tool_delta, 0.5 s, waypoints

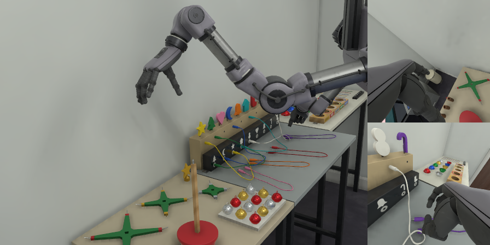R 497 735 1924, -38 90 19, 46 1 89, 6, tips 15 31 109, 22 62 110, 5 44 74, -11 40 66, -27 37 60. L -86 309 1106, 5 99 -9, 90 -1 44, 96, tips 15 12 123, 26 -105 124, 5 -106 125, -16 -106 122, -40 -102 103. Base. Camera 806, -2 34 94, 100 6 0

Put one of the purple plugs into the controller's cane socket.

R469520539504502496499t500500500i500500500m500499500r500500500l500500500 L499499500500500500500 B500500500
